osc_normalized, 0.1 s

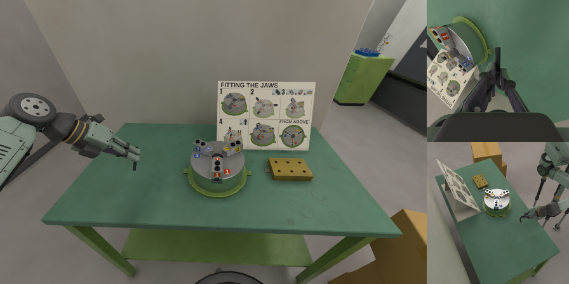R 549 364 166, 43 -43 -80, -16 83 -53, 8. Base. Camera 240 20 528, 76 18 -63, 23 -97 0

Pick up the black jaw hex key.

[0.090, -0.141, 0.024, -0.175, -0.050, 0.080, 1.00, 0.000, 0.000, 0.000]
